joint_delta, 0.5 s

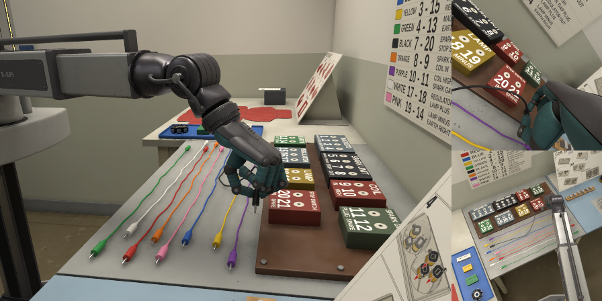R joints 18 91 169 1 -55 -16, 770 -222 62, -5 -14 -99, 100 -9 -3, 0, tips 17 37 103, 19 58 104, 7 33 71, -8 29 65, -17 31 57. Torso joints 609. Base. Camera 829 -736 314, -20 93 -30, 98 20 -2

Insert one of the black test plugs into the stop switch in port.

R513507541684437529500t500505497i501495497m500499499r500500498l501500501
